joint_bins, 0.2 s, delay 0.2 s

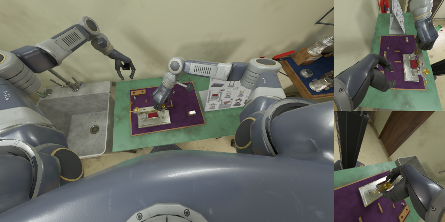R joints 32 70 -100 88 106 -68 -77, 366 -30 252, 1 -1 -100, -60 80 -1, 31, tips 15 23 124, 24 70 125, 7 70 125, -10 40 66, -21 39 59. L joints 27 87 -102 49 126 -81 -40, 530 145 333, -51 10 -86, -34 89 30, 32, tips 15 -23 124, 23 -70 126, 7 -70 125, -10 -40 66, -22 -39 60. Torso joints 808. Base. Head -9 67. Camera 92 -9 824, 38 -6 -92, -15 -99 0

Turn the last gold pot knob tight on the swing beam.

102 134 127 107 132 97 76 83 128 128 128 128 128 128 128 128 128 128 128 128 128 128 128 128 128 128 128 128 128 128 85 128 128 128 128 128 128 128 128 128 128 128 128 128 128 128 129 128 128 128 128 128
